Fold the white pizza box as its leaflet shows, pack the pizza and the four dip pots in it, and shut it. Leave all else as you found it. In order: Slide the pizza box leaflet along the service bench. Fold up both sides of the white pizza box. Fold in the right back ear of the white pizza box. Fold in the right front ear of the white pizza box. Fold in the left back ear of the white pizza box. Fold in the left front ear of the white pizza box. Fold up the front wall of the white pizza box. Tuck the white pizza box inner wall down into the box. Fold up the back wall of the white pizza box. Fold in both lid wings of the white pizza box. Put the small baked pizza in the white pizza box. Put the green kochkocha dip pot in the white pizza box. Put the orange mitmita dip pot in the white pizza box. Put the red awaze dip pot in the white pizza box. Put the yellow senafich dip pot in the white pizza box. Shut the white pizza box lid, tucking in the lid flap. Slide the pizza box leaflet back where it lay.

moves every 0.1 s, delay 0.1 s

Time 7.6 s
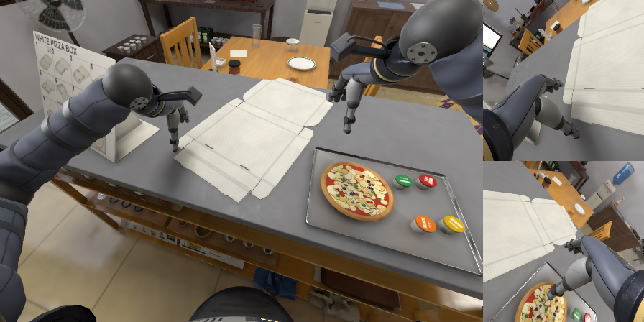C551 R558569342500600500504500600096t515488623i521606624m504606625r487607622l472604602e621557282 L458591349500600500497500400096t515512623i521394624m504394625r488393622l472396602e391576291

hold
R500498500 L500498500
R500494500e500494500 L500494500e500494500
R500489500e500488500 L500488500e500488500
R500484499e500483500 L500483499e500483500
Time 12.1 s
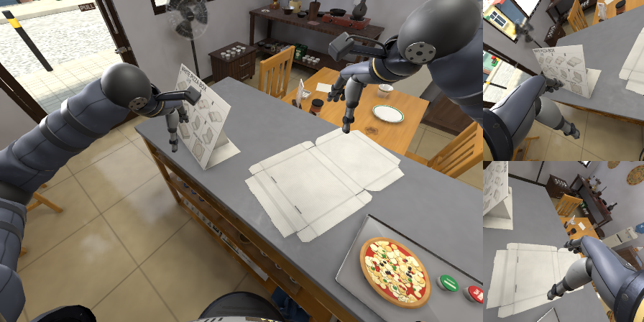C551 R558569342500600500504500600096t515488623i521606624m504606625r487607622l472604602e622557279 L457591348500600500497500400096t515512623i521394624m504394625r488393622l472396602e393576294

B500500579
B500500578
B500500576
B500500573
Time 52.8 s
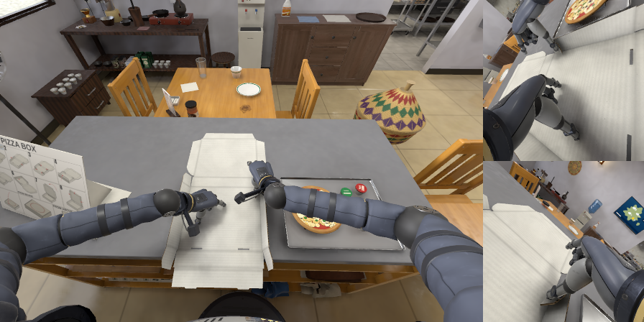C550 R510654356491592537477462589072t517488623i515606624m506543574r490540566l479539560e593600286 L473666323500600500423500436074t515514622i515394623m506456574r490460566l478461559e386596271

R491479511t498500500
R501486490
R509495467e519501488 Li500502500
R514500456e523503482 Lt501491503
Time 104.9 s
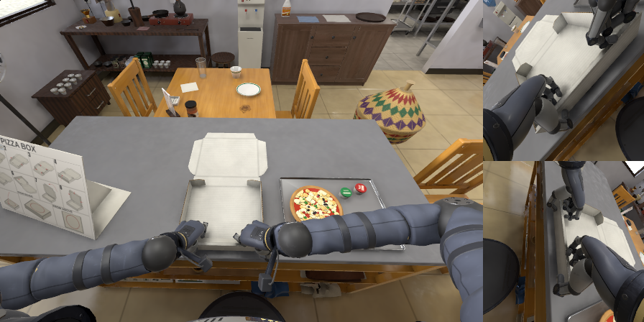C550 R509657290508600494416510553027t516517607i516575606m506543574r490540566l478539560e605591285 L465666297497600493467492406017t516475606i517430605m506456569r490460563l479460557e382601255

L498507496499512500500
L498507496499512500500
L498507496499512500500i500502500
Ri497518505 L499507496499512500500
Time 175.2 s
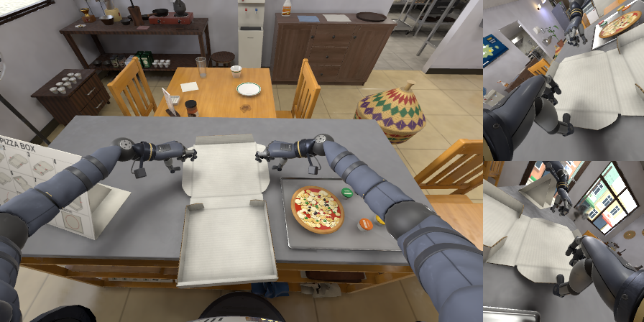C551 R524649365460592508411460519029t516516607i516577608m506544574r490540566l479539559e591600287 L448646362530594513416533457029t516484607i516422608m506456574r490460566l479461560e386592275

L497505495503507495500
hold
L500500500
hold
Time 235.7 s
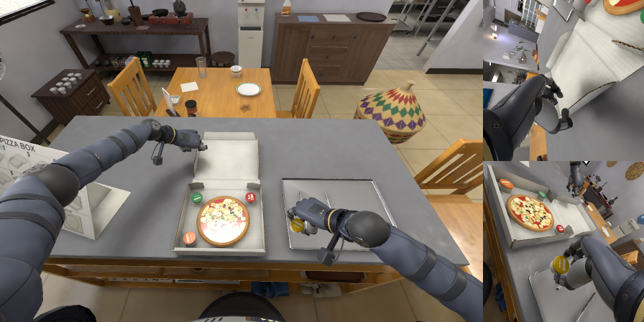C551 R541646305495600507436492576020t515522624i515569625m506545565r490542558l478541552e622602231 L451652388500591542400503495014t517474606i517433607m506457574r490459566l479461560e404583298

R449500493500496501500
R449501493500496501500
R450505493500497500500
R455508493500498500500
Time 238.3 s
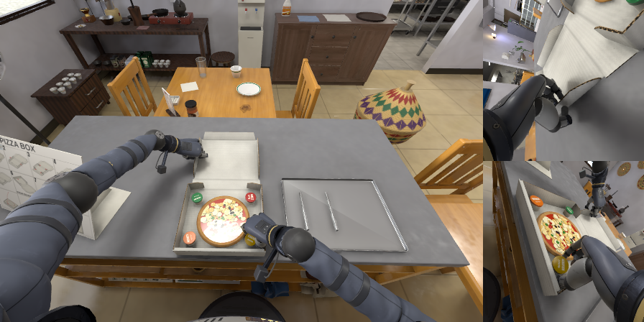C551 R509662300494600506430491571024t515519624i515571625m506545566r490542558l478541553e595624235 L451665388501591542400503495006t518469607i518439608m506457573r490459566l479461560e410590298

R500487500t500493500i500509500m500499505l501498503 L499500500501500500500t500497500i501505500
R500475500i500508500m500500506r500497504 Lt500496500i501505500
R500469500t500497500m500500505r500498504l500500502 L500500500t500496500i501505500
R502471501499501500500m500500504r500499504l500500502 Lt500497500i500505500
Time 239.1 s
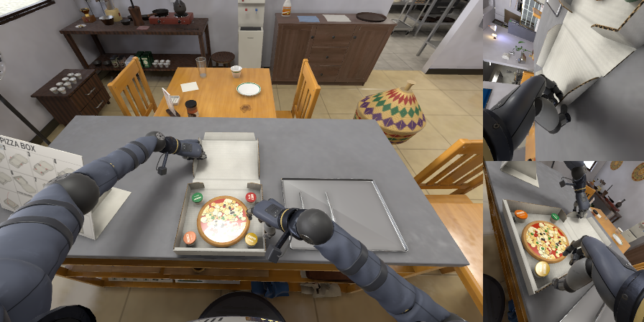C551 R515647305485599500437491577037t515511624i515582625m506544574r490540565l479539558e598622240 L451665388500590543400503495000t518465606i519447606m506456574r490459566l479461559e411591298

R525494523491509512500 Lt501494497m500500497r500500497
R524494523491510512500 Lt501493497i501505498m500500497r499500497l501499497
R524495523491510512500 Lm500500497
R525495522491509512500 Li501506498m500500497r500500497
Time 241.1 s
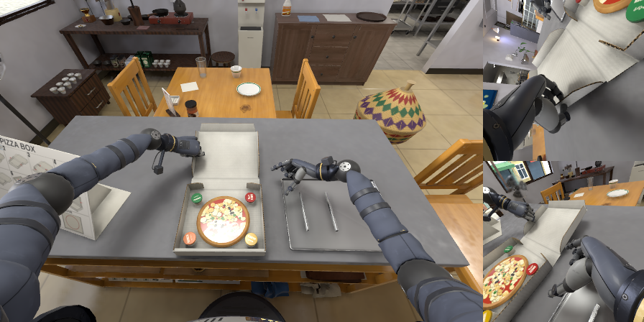C551 R536651351426561472465501594069t515490623i515605624m506544574r490540566l479539559e596617261 L451656384500588547400503495000t518463606i519449607m506455563r490457556l478458551e401586295

R496516530497499508500 L500488492502500500500
R497511520498500506500 L500486490502500500500
R498504508 L501483488502500500500
L501486490
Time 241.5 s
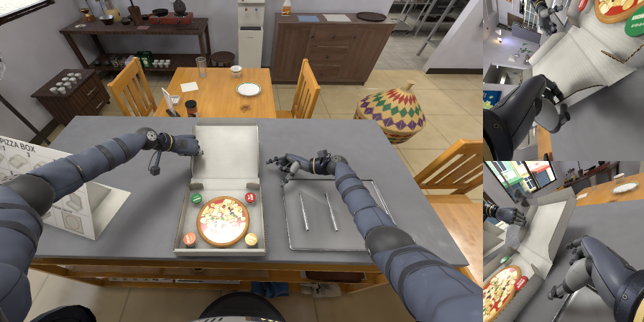C551 R534656361420551468463500593071t515488623i515606623m506544574r490540566l479539559e583613278 L451650380500587550400503495000t518463606i519449607m506455563r490457556l478458551e395583291

hold
Lt501492496i502508495
R501501500 L501500500500500499500
L500500500
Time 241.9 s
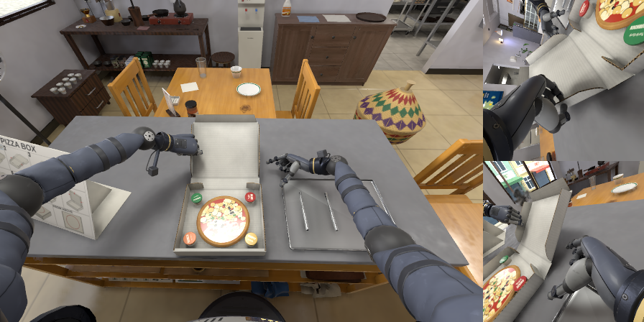C551 R534656362420551469464500593071t515488623i515606623m506544574r490540566l479539559e582613279 L451648379500586550400503495000t518463606i519449607m506455563r490457556l478458551e392581290

hold
hold
hold
hold
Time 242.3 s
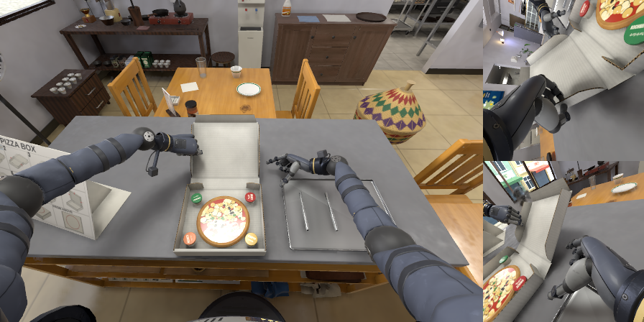C551 R534656362420551469464500593071t515488623i515606623m506544574r490540566l479539559e583613279 L451648379501586551400504495000t518463606i519449607m506455563r490457556l478458551e392581290

hold
hold
hold
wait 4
R490504502500499502500
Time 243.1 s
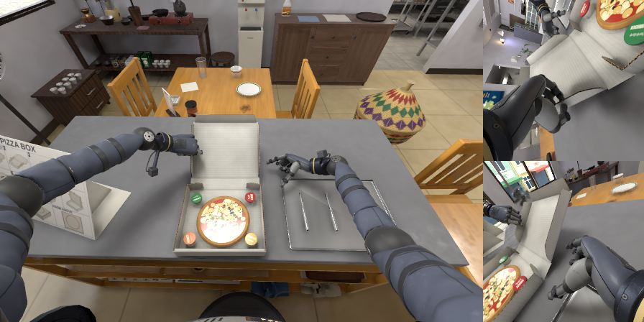C551 R534656362420551469464501593071t515488623i515606623m506544574r490540566l479539559e583613278 L451648379501586551400504495000t518463606i519449607m506455563r490457556l478458551e392581290

R480507505499498503500
R477506506
R478504504500499501500
R480502500
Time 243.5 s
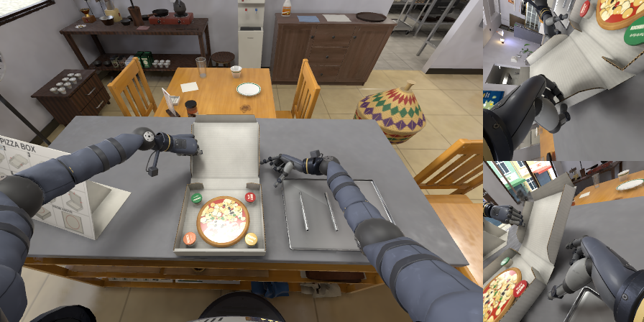C551 R527658363419549467462500592071t515488623i515606623m506544574r490540566l479539559e577611283 L451648379501586551400504495000t518463606i519449607m506455563r490457556l478458551e392581290

R483499499
R490499499
hold
hold
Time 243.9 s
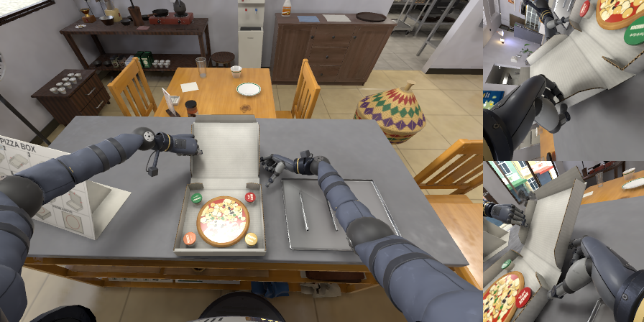C551 R520659363419548466461500592071t515488623i515606623m506544574r490540566l479539559e573612283 L451648379501586551400504495000t518463606i519449607m506455563r490457556l478458551e392581290

hold
Lt501493497
R500499499 Lt500495498i501505496
L500499500t500499499i500501499
Lt500501500i500499500
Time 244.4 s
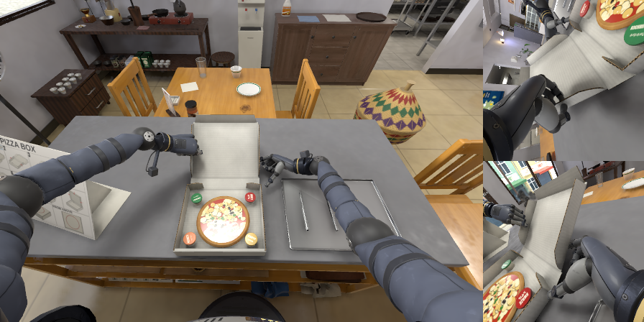C551 R520659363419548466462500592071t515488623i515606623m506544574r490540566l479539559e573612283 L451648379501586551400504495000t518463606i519449607m506455563r490457556l478458551e392581290

Lt500503500i500498500
Ri501499500 Lt500504500i499496500
Lt500505500i499493500m500500501r500500501l500500501
Lt499512500i498484500m500500502r500501504l500501504
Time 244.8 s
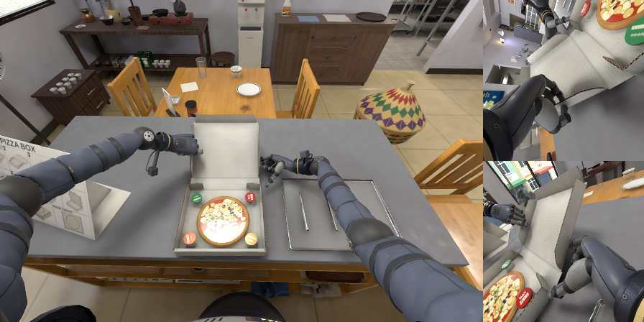C551 R520659363419548466462500592071t515488623i515605623m506544574r490540566l479539559e573612283 L451647379501586551400504495001t518467606i519446607m506455563r490457556l478458551e392581290

Ri501500500 Lt498518503i498481500m500501507l500501503
Ri501498501 Lt497517510i497474511m500500506r500502506l501502505
Ri501497501 Lt499519516i498475518m500500506r500500504l501501502
Ri501495501 Lt500516514m500500502r500499504
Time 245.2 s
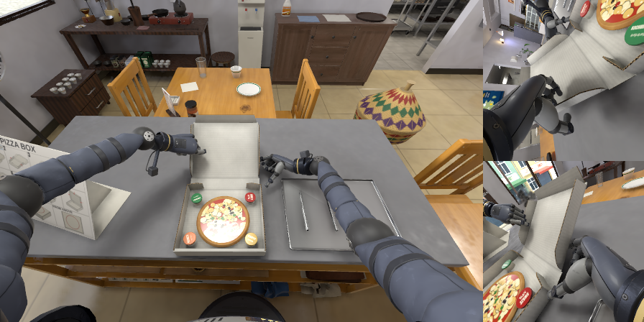C551 R520659363419548466462500592071t515488623i515604624m506544574r490540566l479539559e573612283 L451648379501586550400504495032t515485613i516421615m506456569r490459561l478460555e392581290

Ri501495501 Lt501510508m500500503r500500502l500500502
Ri501495501 Li500499501m500501505r500500502
Ri501495502 Lt501501501m500501504
Ri501494502 Lr500501501l501500502
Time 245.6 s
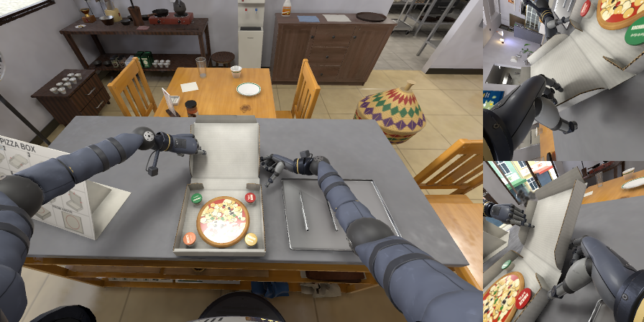C551 R520659363419548466462500592068t515488623i515599625m506544574r490540566l479539559e573612283 L451647379501586550400504495051t516498624i515408625m506456573r490459564l478460558e392581290

Lt499501500r500501501
Ri501496501
hold
L499494496
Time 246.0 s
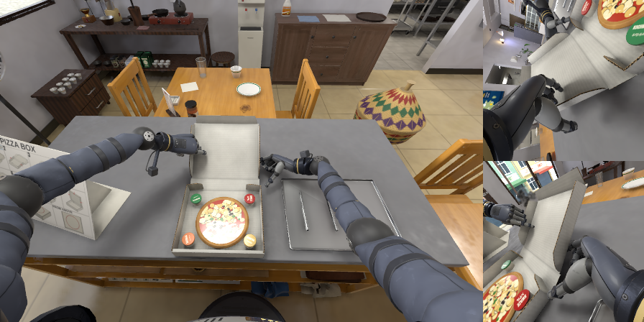C551 R520659363419548466462500592066t515488623i515595626m506544574r490540566l479539559e573612283 L451648379501586550400504495052t516499625i515407625m506457575r490460566l479460559e392581290

L498479484500499501500
L500469471501499501500e473473485
Ri501500500 L507476462502499500500e475476483
Ri500501500 L514490457503500500500
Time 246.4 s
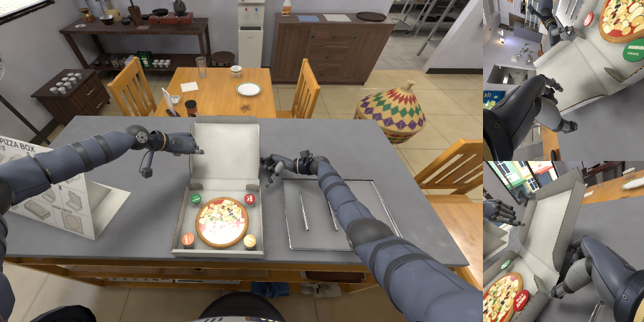C551 R520658363419548466462500592066t515488623i516594627m506544574r490540566l479539559e573612283 L451638370499586552400503494052t515499625i515408625m506457575r490460566l479460559e385574286

L519501455503501500500
Ri500501500 L522506454503501500500
L523507453504501501500
Ri500501500 L523507452504501501500
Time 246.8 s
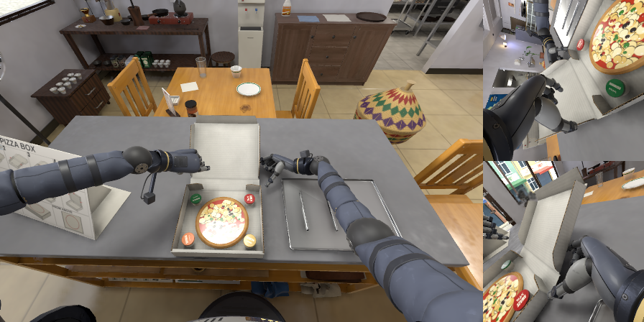C551 R520658363419548466461500592066t515488623i516595626m506544574r490540566l479539559e573612283 L460639350499583556400503495052t515499625i515408625m506457575r490460566l479460559e378571278

L523507453504501500500
Ri500501499 L522507454505501500500
Ri500501499 L522506454505500501500
L522506454504500501500
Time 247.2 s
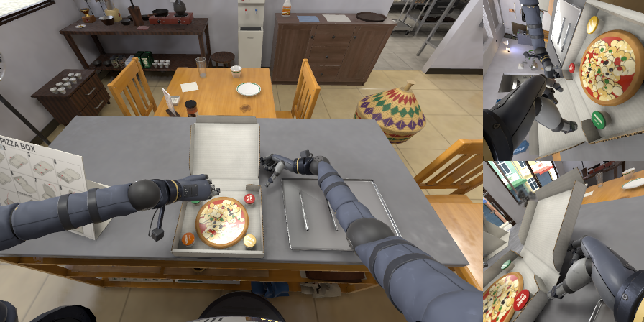C551 R520658363419548466461500592067t515488623i515596626m506544574r490540566l479539559e573612283 L470642330500579561400502496052t515499625i515408625m506457575r490460566l479460559e376581270

L522506454504501501500
Ri501501500 L523507454505501501500
Ri501500500 L522507453505501501500
Ri501499501 L522506453505501501500
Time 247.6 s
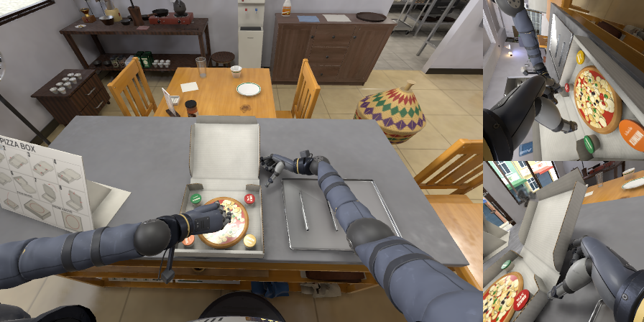C551 R520658363419548466461500592068t515488623i515597625m506544574r490540566l479539559e573612283 L480644309499575566400501497052t515499625i515408625m506457575r490460566l479460559e379594261

L522506454505501500500
Ri500498501 L523507454504501500500e517528475
L523507453504501501500e520528474
L520506459504501501500e518523474
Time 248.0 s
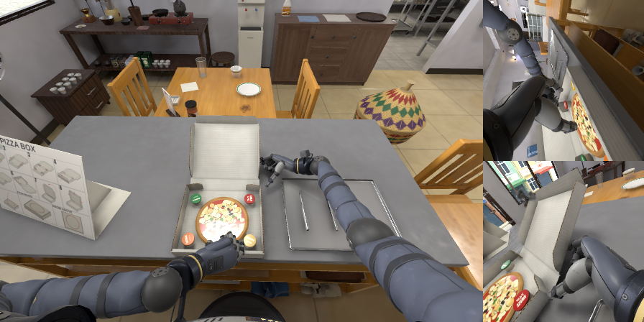C551 R520658363419548466462500592067t515488623i515597626m506544574r490540566l479539559e573612283 L490647289500570571400501499052t515499625i515408625m506457575r490460566l479460559e386607250

L511503477
Ri501499500
L499500500500500500500
Ri501500500 L499500501
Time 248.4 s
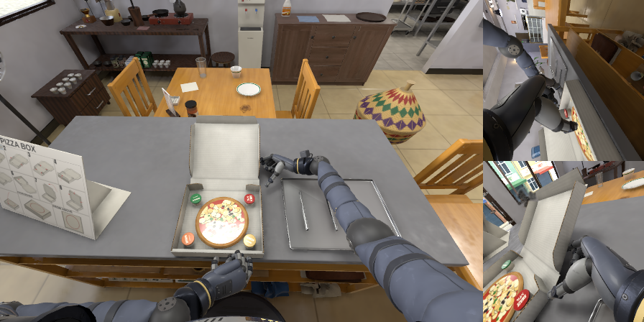C551 R520658363419548466462500592067t515488623i515596626m506544574r490540566l479539559e573612283 L494648280500568573400500499052t515499625i515408625m506457575r490460566l479460559e391613243

hold
Ri500501500
hold
hold
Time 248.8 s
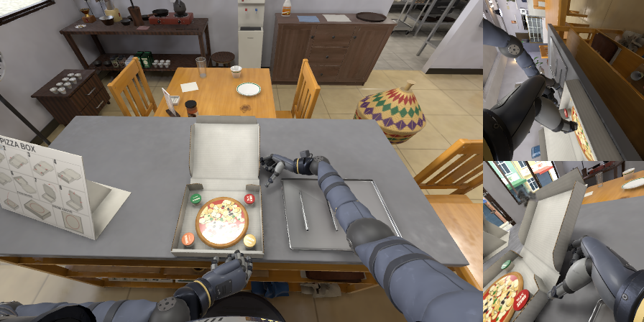C551 R520658363419548466462500592067t515488623i516597626m506544574r490540566l479539559e573612283 L494648280500568573400500499052t515499625i515408625m506457575r490460566l479460559e391613243

hold
Ri500501500
hold
hold
hold
Ri501501499
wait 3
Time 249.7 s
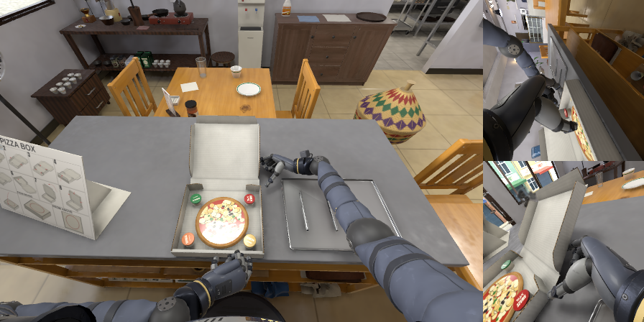C551 R520658363419548466462500592068t515488623i516598625m506544574r490540566l479539559e573612283 L494648280500568573400500499052t515499625i515408625m506457575r490460566l479460559e391613243

hold
Ri500499501
Ri500498501
Ri500497501
Ri500496501
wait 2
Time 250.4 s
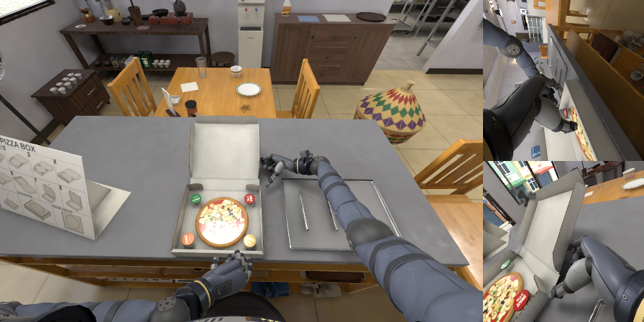C551 R520658363419548466462500592067t515488623i515596626m506544574r490540566l479539559e573612283 L494648280500568573400500499052t515499625i515408625m506457575r490460566l479460559e391613243

hold
hold
Ri501500500
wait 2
Ri500501500
hold
L500502500
L500511501501500500500
L500521502
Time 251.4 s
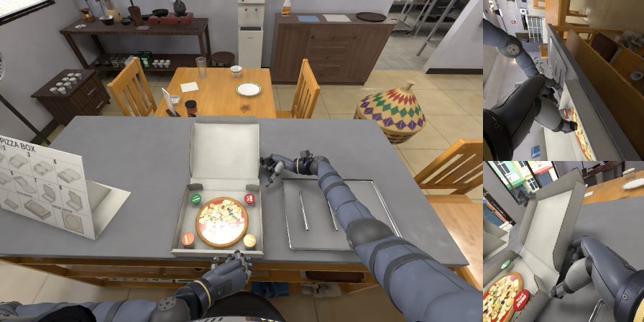C551 R520658363419548466462500592067t515488623i515597626m506544574r490540566l479539559e573612283 L494649281500568573400500499052t515499625i515408625m506457575r490460566l479460559e391613243

L500525502501500500500
Ri500501499 L500524503502500500500
L500516507505500500500
L500507511508500500500
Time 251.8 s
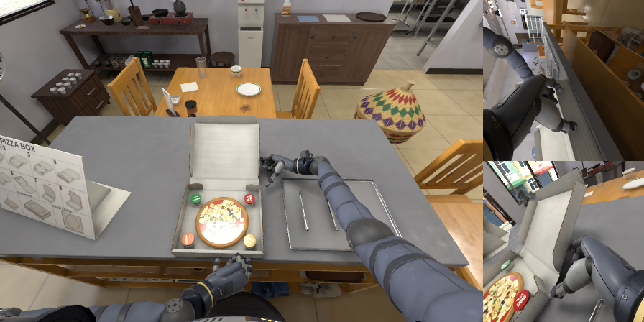C551 R520658363419548466462500592067t515488623i515597626m506544574r490540566l479539559e573612283 L494659282499566575400500499052t515499625i515408625m506457575r490460566l479460559e392614240

L500502507506500500500
hold
Ri500498501 L500500501501500500500
Ri501497501
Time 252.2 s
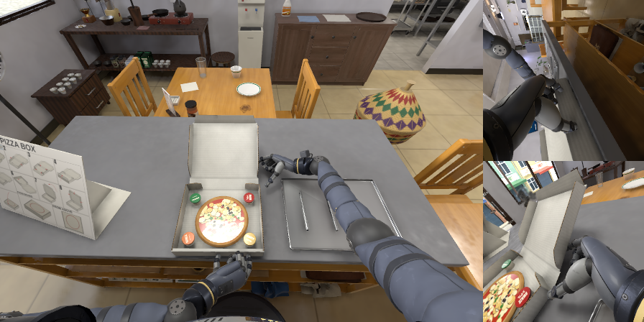C551 R520658363419548466461500592068t515488623i515599625m506544574r490540566l479539559e573612283 L494660285500560580400500499052t516499625i515407625m506457575r490460566l479460559e392615239

Ri501496501
Ri501496501 Lt499500500
R500500498
R500498491500497500500i500497501 Li499501501
R501496483501493499500i501497501
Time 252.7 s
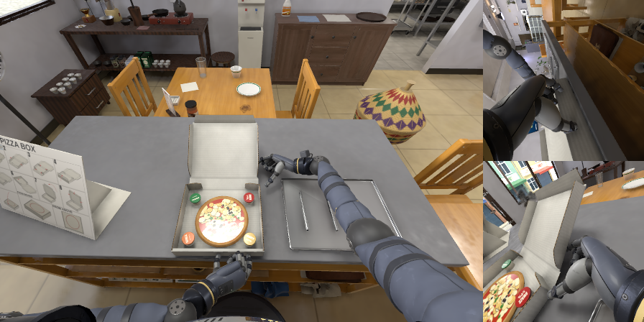C551 R520658363419548466462500592067t515488623i515596626m506544574r490540566l479539559e573612283 L494660285500560580400500499052t516499625i515407625m506457575r490460566l479460559e392615239

R501495479502490496500
R500496478503487494500 Lt499499500
R501498481504485494500 Lt500490500i501508500m500500498r500500499l500500499
R501500485505483493500 Lt500480500i501517500m500500497r500500497l500500497
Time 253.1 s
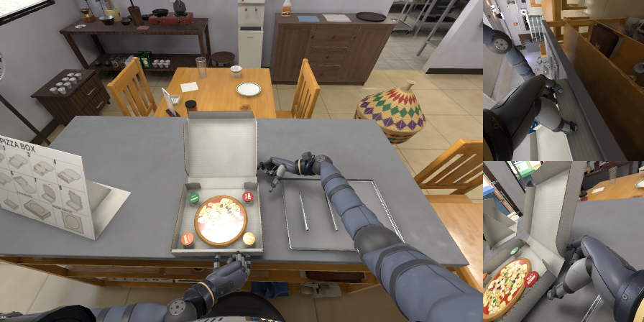C551 R521657355427553457449500586068t515488623i515598626m506544574r490540566l479539559e577614279 L494660285500560580400500499052t516500625i515409626m506457575r490460566l479460559e392615239

R502499489506483492500 Lt500473499i501524499m500500497
R503496492507483492500 Lt499485499i500514499m500500497r500500497
R503493495506483492500 Lt499516500i499484499m500500502r500500502l501501502
R503492497505482493500i502497501 Li499474499m500500503r500500502
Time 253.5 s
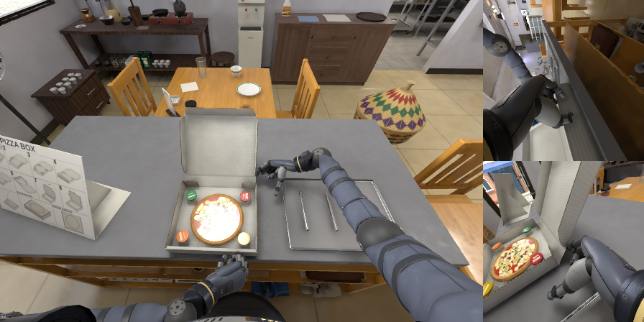C551 R523657349446565447430500572067t515488623i515597626m506544574r490540566l479539559e578610283 L494660284500560580400500500019t516477624i516429626m506457571r490460563l478460557e392615239

R502493498504482494500 Li499471498l500500502
R501493499505482494500 Li499482496r500500502l500500501
R501494499507483494500i503497501
R500495499509484495500 Li498496499
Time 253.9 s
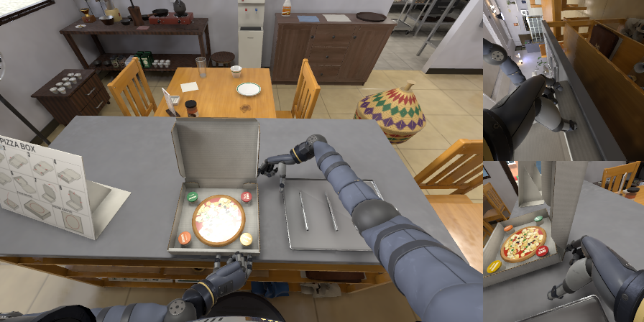C551 R525654349468574440414504551067t515488623i515597626m506544574r490540566l479539559e575603291 L494660284500560580400500500054t516498625i516401624m506457574r490460565l479461559e392615239

R500496498510484496500 Li498500500
R500496498510483497500i503498500 Li498503501
R500497497511484498500 Lt498500499i498505501
R499498497512485499500 Li498507501
